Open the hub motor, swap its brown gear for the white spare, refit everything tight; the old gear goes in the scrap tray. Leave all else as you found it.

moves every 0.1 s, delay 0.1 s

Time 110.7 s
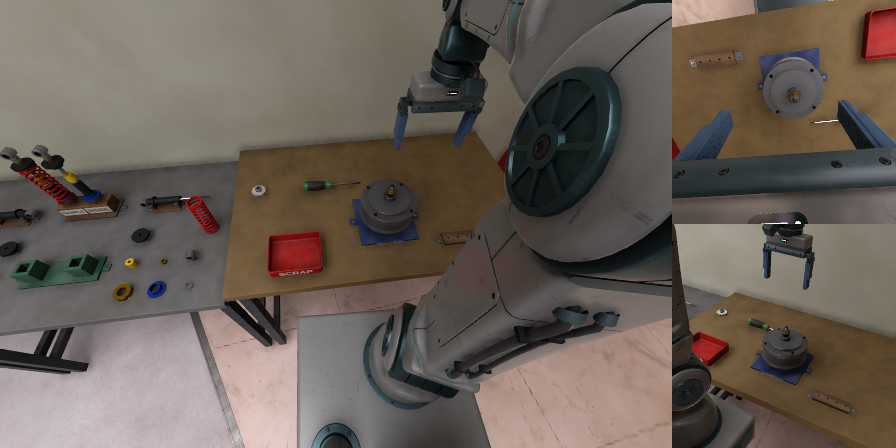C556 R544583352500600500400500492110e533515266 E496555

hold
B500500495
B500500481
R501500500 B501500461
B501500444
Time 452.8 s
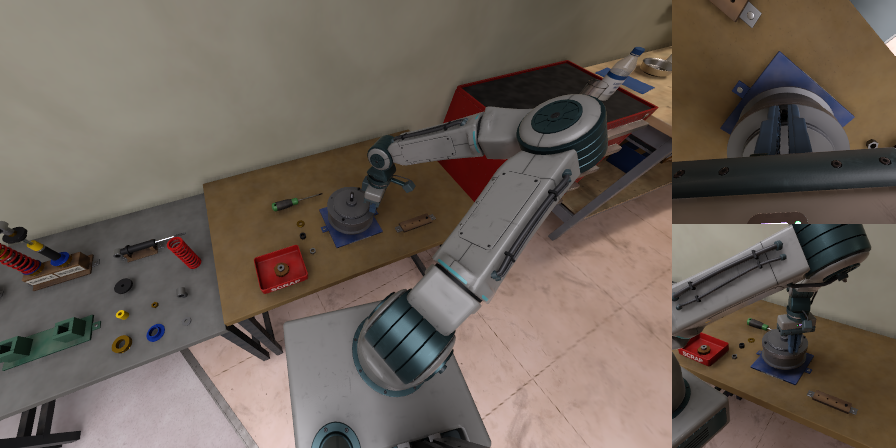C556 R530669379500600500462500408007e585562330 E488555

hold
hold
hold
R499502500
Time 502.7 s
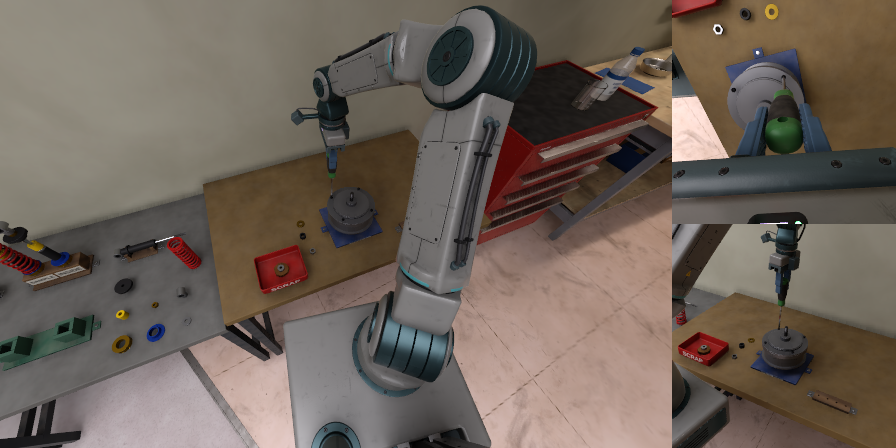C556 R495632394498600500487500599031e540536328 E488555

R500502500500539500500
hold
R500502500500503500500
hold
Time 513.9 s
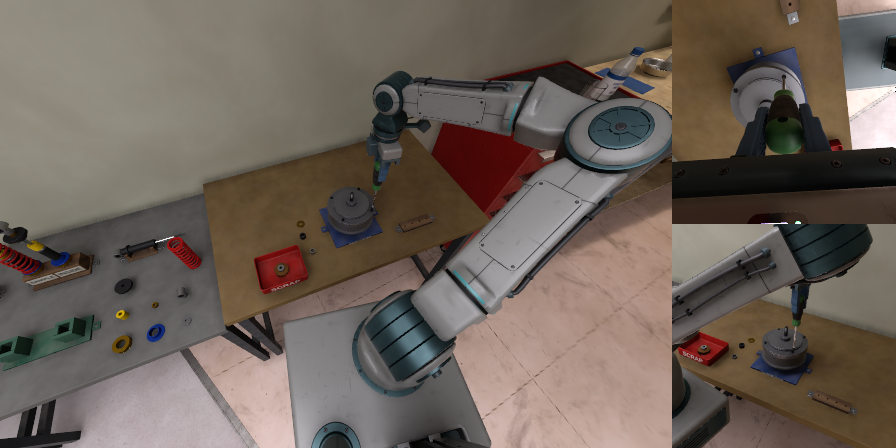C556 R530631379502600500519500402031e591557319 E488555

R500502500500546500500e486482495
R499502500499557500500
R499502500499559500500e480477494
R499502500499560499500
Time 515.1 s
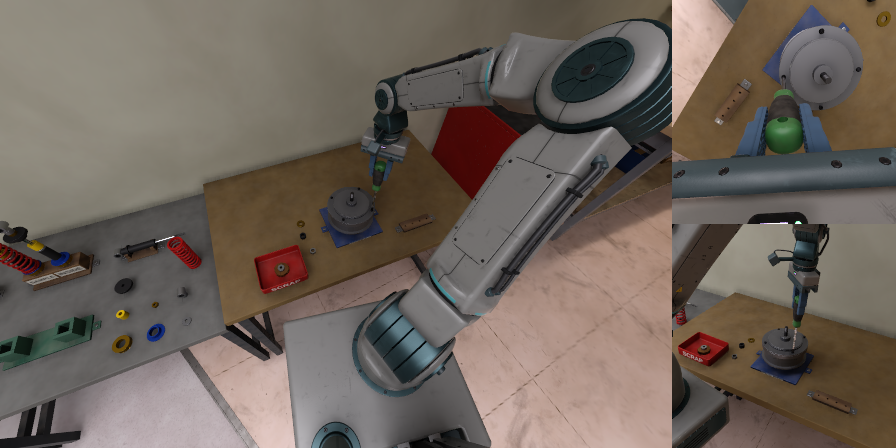C556 R529632380499600498412500548031e566534312 E488555

R500502500500560499500
R501502501499560500500
R501502500499560500500e479491497
R500502500500560499500
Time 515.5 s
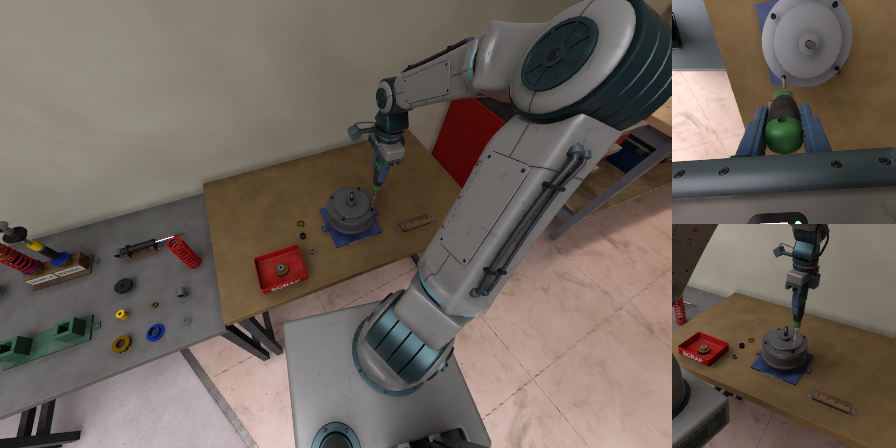C556 R529632380497600499479500598031e556528309 E488555

R500502499500556499500
R501502500500536499500
R501502500500514500500
R501502500
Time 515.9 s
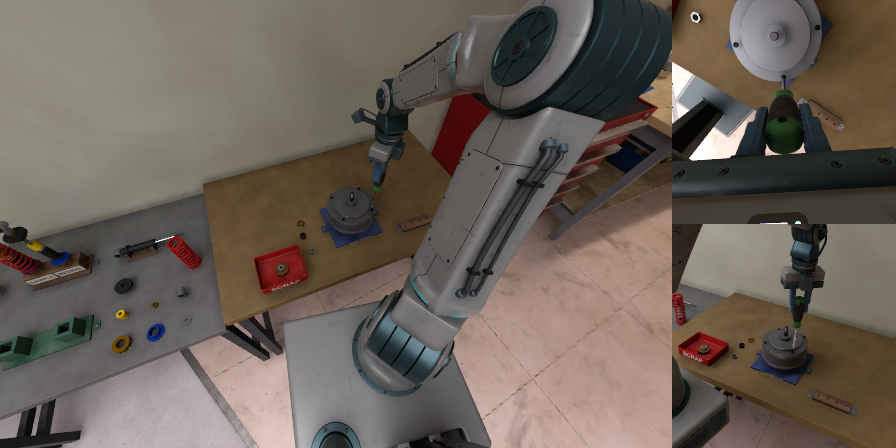C556 R529632379498600501550500587031e549525308 E488555

R500502500500500499500
hold
hold
R500496500500474500500e510502500
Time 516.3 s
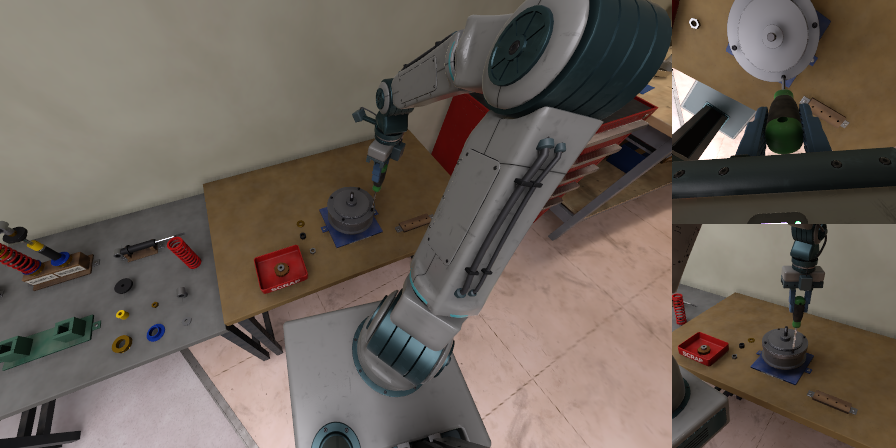C556 R529632379498600501552500585031e549525308 E488555

R500492500500450500500e517504499
R500493500501438500500e521506501
R499498500501437500500e521508503
R499501500500438500500
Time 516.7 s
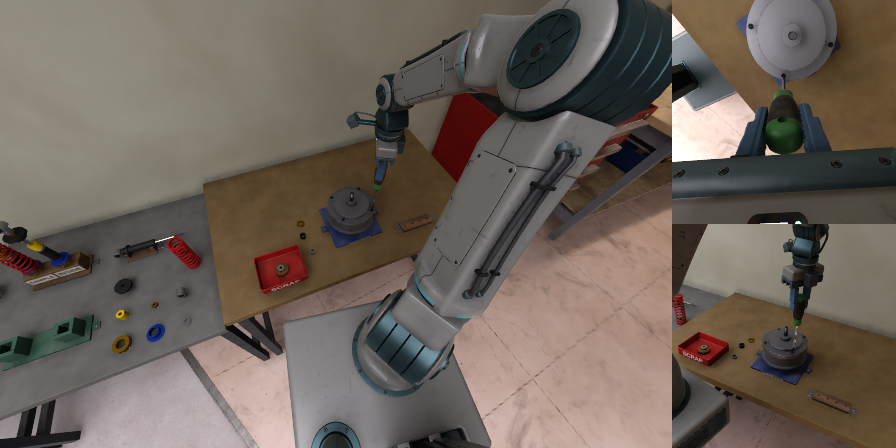C556 R529630379498600500499500600031e554527308 E488555

R500501500500438500500e524512506
R500500500500438501500
R500499499500438500500e527515506
R500500499500438500500
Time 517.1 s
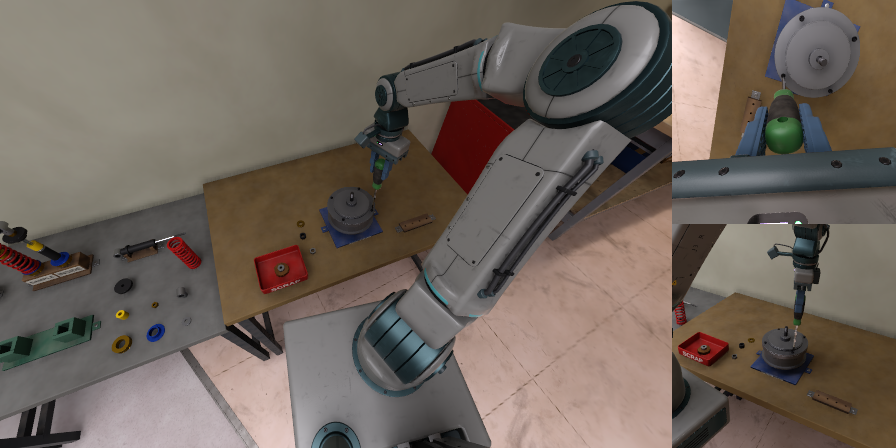C556 R529630379499600499421500561031e564531310 E488555

R500500499501438500500
R501500500501438501500e527519507
R500500499501437500500
R501500500501437500500e527525509
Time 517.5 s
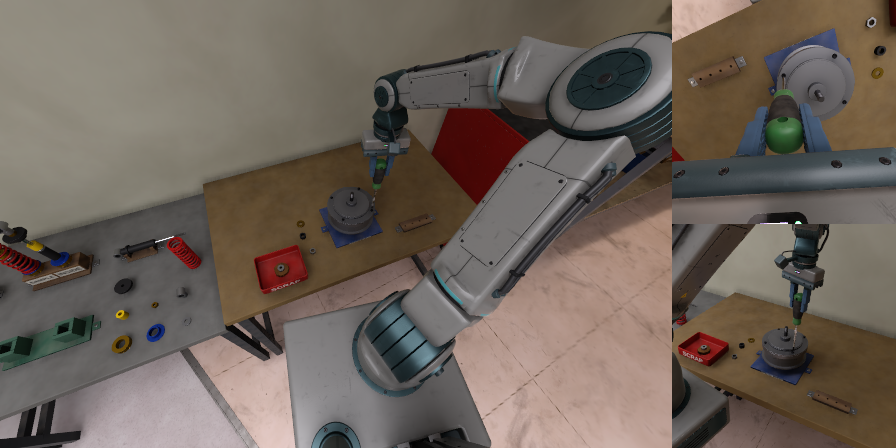C556 R529630379500600498403500477031e574538313 E488555

R500500500500438500500
R501500500500438500500e524527509
R501500500501438500500
R500500500501438500500e521527508
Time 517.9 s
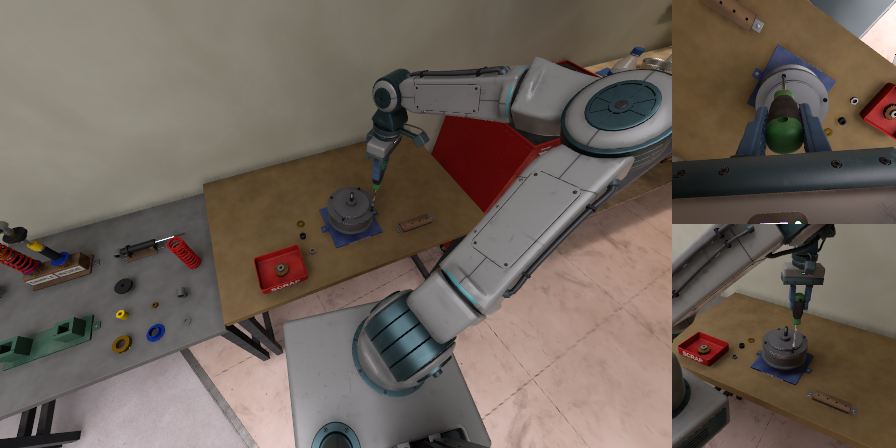C556 R530630379502600499457500410031e585548316 E488555

R501500500501438500500
R501501500501437500500
R501501500500437500500e517529508
R500501500500437500500
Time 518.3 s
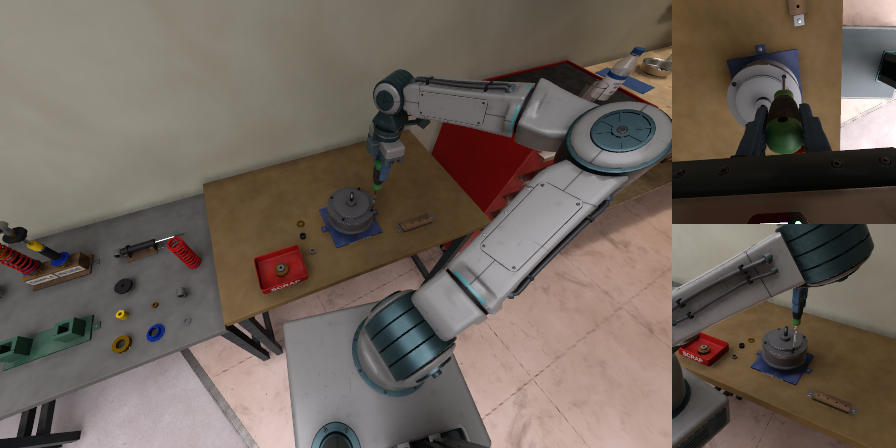C556 R530630379502600501543500410031e592559319 E488555

R500503501500442501500
R500505500501463501500e508519505
R499506500501489500500e504510503
R499504500500522500500e497493499
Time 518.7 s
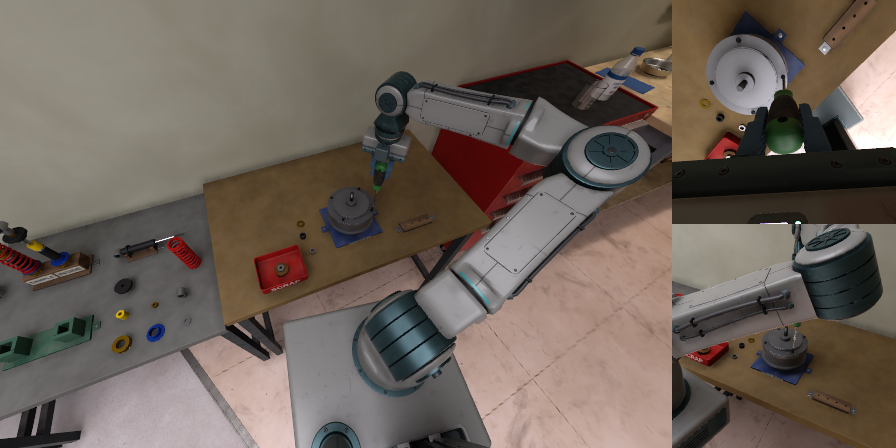C556 R530631380501600502594500465031e598570322 E488555

R500503500499548499500e491480495
R500502499499561499500
R499502499499563499500e485472493
R499502500499563499500
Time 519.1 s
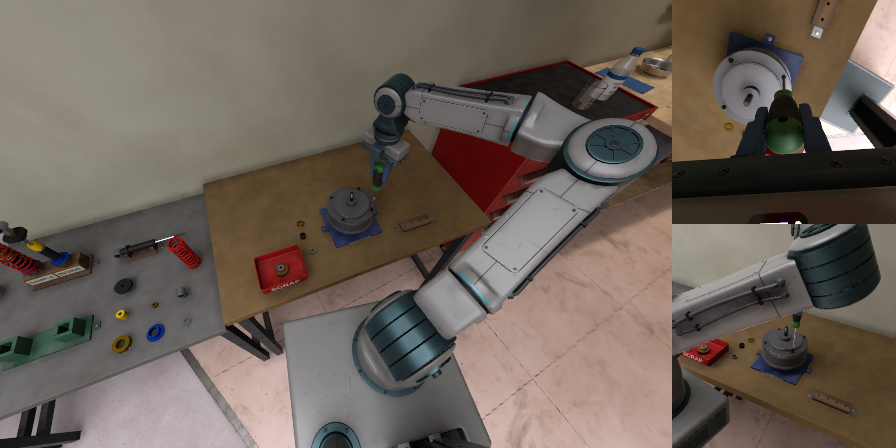C556 R530632380501600501563500422031e595564321 E488555

R499502500499563500500e482473494
R499502500499564500500
R499502500499564500500e480475493
R499502500499564499500
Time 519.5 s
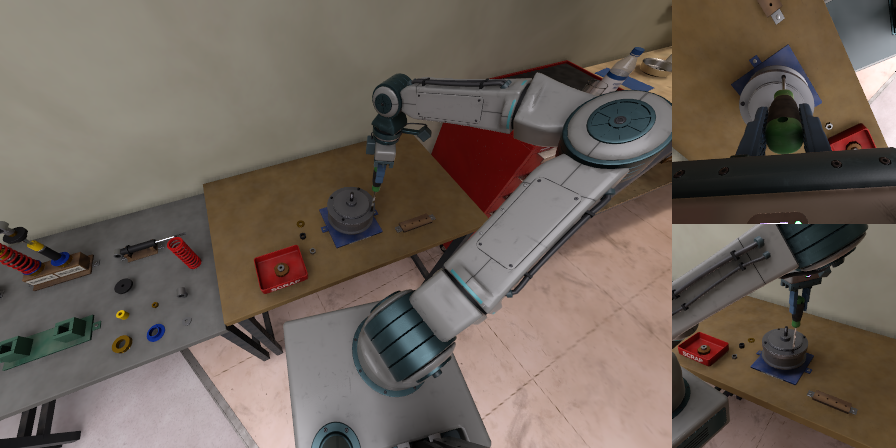C556 R530632379502600500479500402031e588553318 E488555

R499502500499564499500e477476493
R499502500499564500500
R499502501499564500500e475478493
R499502501499563500500
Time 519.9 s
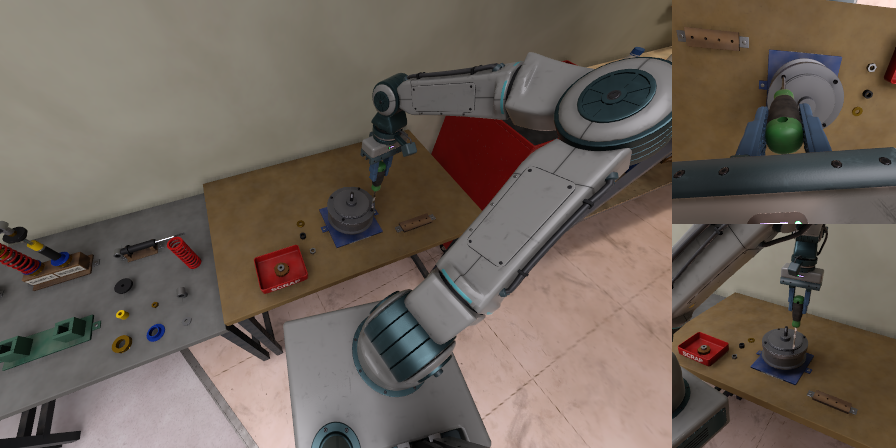C556 R529632379501600498411500455031e578542315 E488555

R499502501499563499500e474481494
R499502500500564500500
R500502500500564500500e475484494
R500502501499564500500
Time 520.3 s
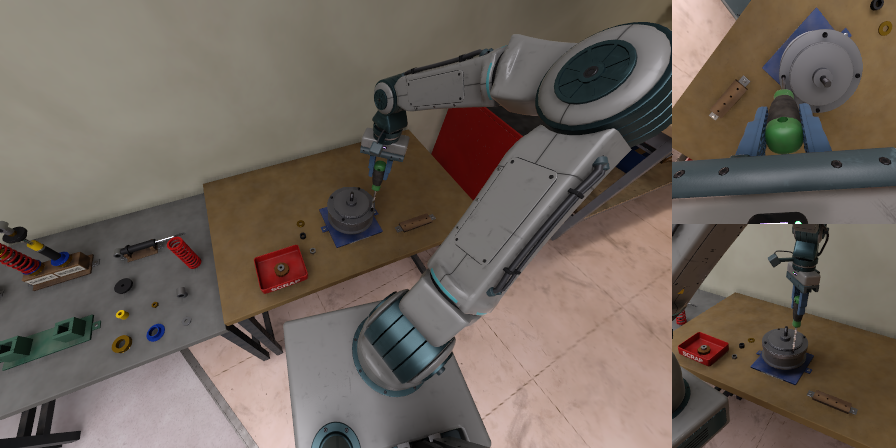C556 R529632379499600498409500541031e567534312 E488555

R500502501499564500500
R500502501499564500500e476489496
R500502500500563500500
R500502500499563500500e479492497
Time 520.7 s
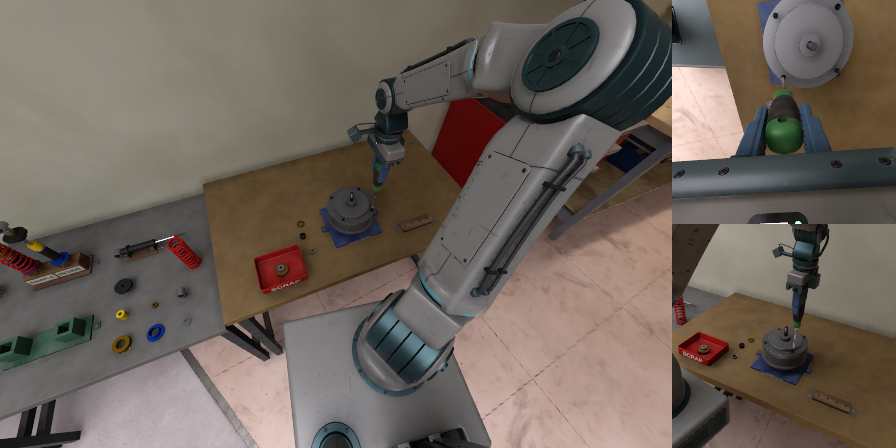C556 R529632380498600499476500597031e557529310 E488555

R500502500499560500500
R500502500500539500500
R500502500500516500500
R500502500
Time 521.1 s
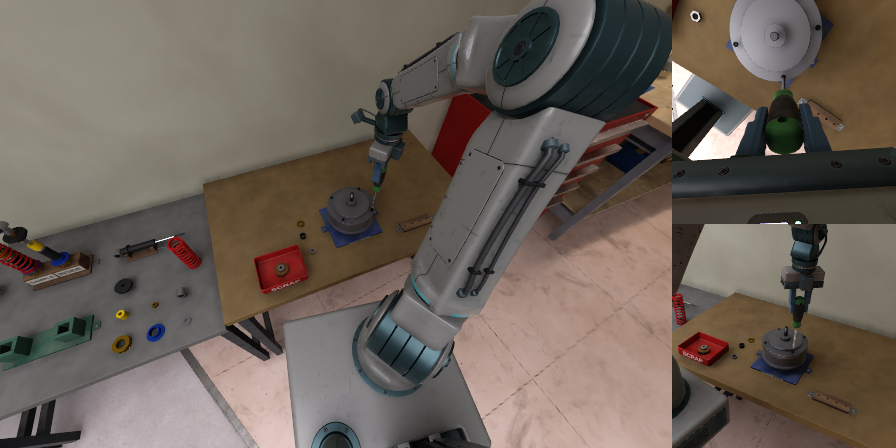C556 R529632380499600501549500587031e549526308 E488555

hold
R500501500500497500500
R500496500500476500500e509502499
R500492500500453500500e516504499
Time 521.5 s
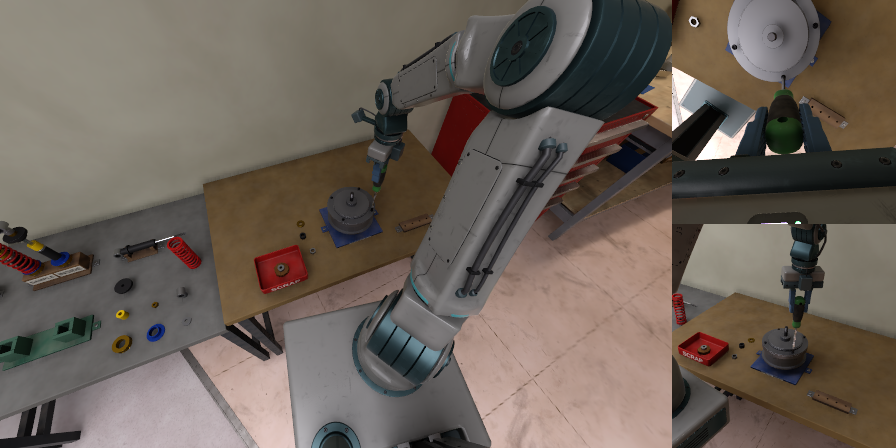C556 R529632379499600501550500587031e549526308 E488555

R500493500500441501500e520506501
R500498500501438501500e522508503
R499501501501438500500
R500500500501438500500e524512506
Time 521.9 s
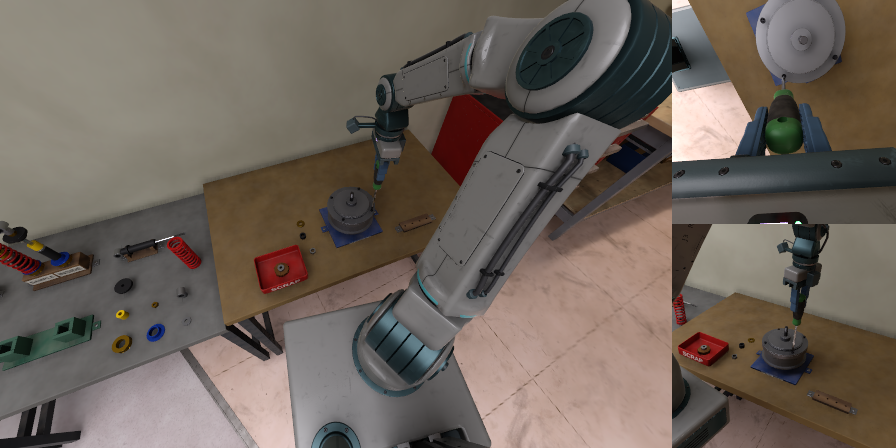C556 R529630379498600500477500597031e557528308 E488555

R500499500500437500500
R501500499500437500500e527516506
R500500499501438500500
R500500499501438500500e527518507
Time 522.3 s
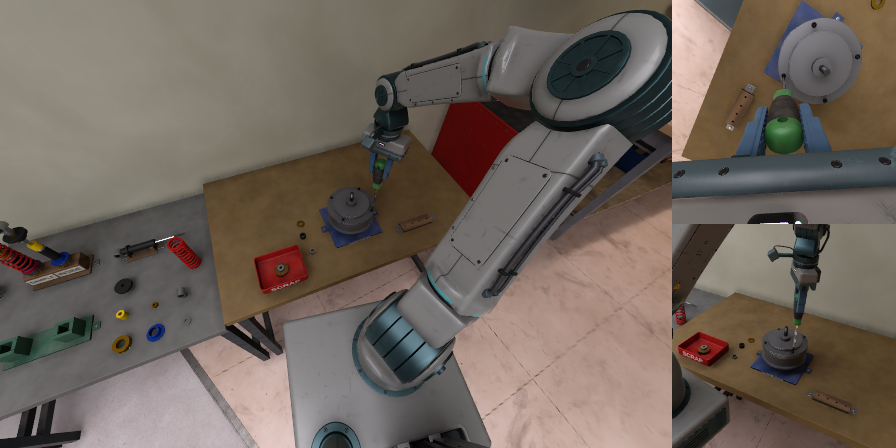C556 R529630379499600498409500542031e567533311 E488555

R500500500500438500500
R501500500500438500500e527523509
R501500500501438500500
R500500499501437501500e525525507
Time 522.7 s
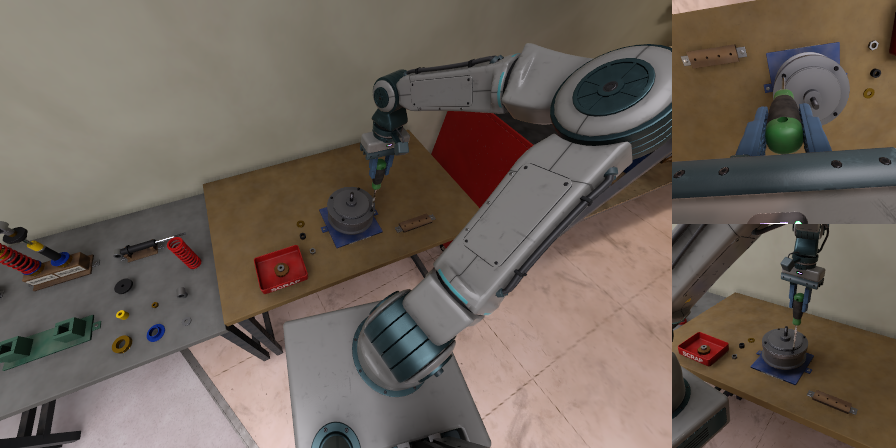C556 R529630379501600498410500456031e578541314 E488555

R500500499500437500500
R501500500501438500500e522527509
R501500500501438500500
R501500500501438500500e520529509
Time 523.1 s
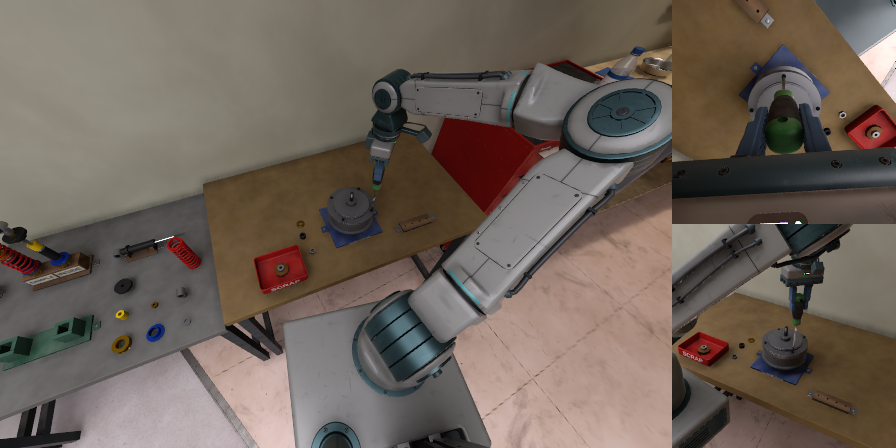C556 R530630379502600500478500402031e587551317 E488555

R501501501500438500500
R500501501500437500500
R500501500501437501500e514529508
R500503500501442501500
